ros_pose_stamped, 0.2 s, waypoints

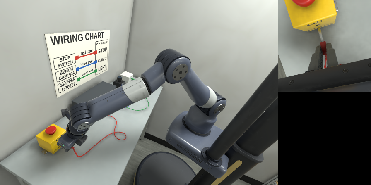R 426 548 53, 33 11 -94, 32 -95 0, 12. Base. Camera 62 679 576, 46 -72 -53, -76 -62 18
pose: {position: {x: 0.4261, y: 0.5483, z: 0.0530}, orientation: {x: -0.972, y: -0.160, z: -0.172, w: 0.027}}
gripper: {position: 0.0116}
base: {forward: 0.0000, left: 0.0000, turn_left: 0.000}

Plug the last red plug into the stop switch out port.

pose: {position: {x: 0.4479, y: 0.5533, z: 0.0530}, orientation: {x: -0.973, y: -0.155, z: -0.171, w: 0.026}}
gripper: {position: 0.0008}
base: {forward: 0.0001, left: -0.0001, turn_left: 0.000}
